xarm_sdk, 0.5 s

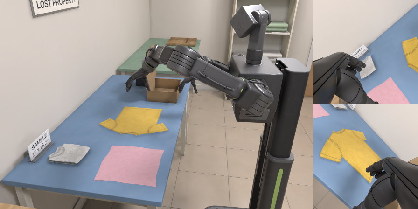R 325 -376 191, 0 0 -100, 100 0 0, 81, tips 13 -10 103, 18 89 104, 3 90 105, -11 90 102, -24 88 86. L 561 -38 335, 0 0 -100, -100 0 0, 81, tips 13 10 103, 18 -89 104, 3 -90 105, -11 -90 102, -24 -88 86. Base. Camera 316 1158 821, 12 -90 -42, -99 -13 -1
right.set_servo_cartesian([324.6, -375.9, 191.1, -179.8, -0.1, 90.0])
right.set_gripper_position(850)
right.move_thumb(12.5, -10.3, 103.3)
right.move_index(17.8, 89.0, 104.3)
right.move_middle(3.3, 89.6, 105.3)
right.move_ring(-10.6, 89.9, 102.2)
right.move_little(-23.7, 87.8, 85.8)
left.set_servo_cartesian([561.4, -38.0, 335.0, 179.8, 0.0, -90.0])
left.set_gripper_position(850)
left.move_thumb(12.7, 10.3, 103.3)
left.move_index(17.7, -89.1, 104.2)
left.move_middle(3.3, -89.6, 105.2)
left.move_ring(-10.5, -90.1, 102.1)
left.move_little(-23.7, -87.9, 85.7)
base.move(0.0, 0.0, 0.0)

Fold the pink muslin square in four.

right.set_servo_cartesian([324.0, -376.4, 191.1, -179.9, -0.1, 90.0])
left.set_servo_cartesian([560.6, -38.7, 335.4, 179.9, 0.1, -90.0])
base.move(16.5, 70.6, -2.4)
